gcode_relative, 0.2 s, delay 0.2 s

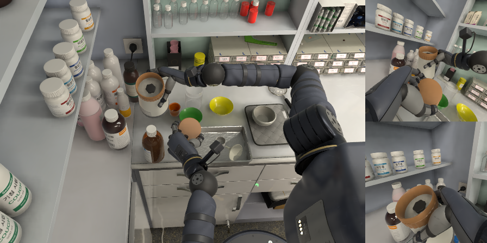R 464 -526 199, 70 28 -65, 56 -79 26, 93, tips 13 -9 124, 21 102 125, 3 96 126, -13 96 122, -28 98 105. L 345 -377 176, -32 -81 -48, -85 47 -23, 46, tips 15 -5 124, 16 -88 126, 6 -45 63, -10 -43 56, -22 -41 51. Camera 403 120 884, -5 -60 -80, -100 6 1

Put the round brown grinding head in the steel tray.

T1 G91 G1 X8.7 Y-12.8 Z-7.2 A5.6 B-0.8 C-2.1 S78.4
T1 M100 (index) -1.4 1.0 0.7
T1 M100 (ring) 0.6 -1.1 0.3
T2 G91 G1 X-31.2 Y-0.6 Z-28.4 A5.8 B0.4 C-1.3 S30.7
T2 M100 (thumb) 1.1 -0.3 -0.2
